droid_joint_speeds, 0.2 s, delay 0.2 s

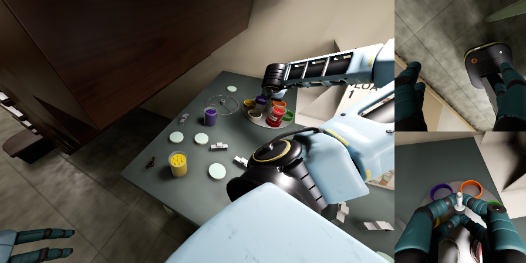R joints 40 139 -66 122 -123 58 12, 227 -706 108, 6 -77 -63, -100 -8 0, 0, tips 20 -6 130, 19 5 130, -19 4 129, -19 -6 130. L joints 87 58 -78 129 -85 98 -39, 364 178 50, 0 0 -100, -34 -94 0, 112, tips 19 66 131, 19 -66 131, -19 -66 131, -19 66 131. Torso joints 519. Base. Head -47 46. Camera 107 -62 440, 47 -51 -72, -73 -68 0

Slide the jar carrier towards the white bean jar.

[0.01, 0.04, 0.02, 0.05, 0.01, 0.03, 0.01, 1.00, -0.004, 0.000, 0.005, 0.005, -0.002, 0.000, 0.000, 0.000, 0.005, 0.000, 0.000, 0.000, -0.01, 0.05, 0.01, 0.02, 0.00, -0.01, -0.03, 0.00, 0.000, 0.000, 0.000, 0.000, 0.000, 0.000, 0.000, 0.000, 0.000, 0.000, 0.000, 0.000, -0.001, -0.028, 0.131, 0.00, 0.00, 0.00]
